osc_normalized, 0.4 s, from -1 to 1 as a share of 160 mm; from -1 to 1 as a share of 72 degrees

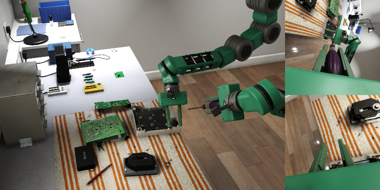R 496 38 89, 9 58 -81, 99 -14 1, 34. L 440 190 275, 30 -77 -56, -3 -59 80, 29. Camera 870 1030 893, -20 -83 -53, -97 25 -2

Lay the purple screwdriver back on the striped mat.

[0.011, -0.115, 0.277, 0.136, -0.056, 0.146, 0.35, 0.153, -0.409, -0.288, 0.000, 0.000, 0.000, 0.99]
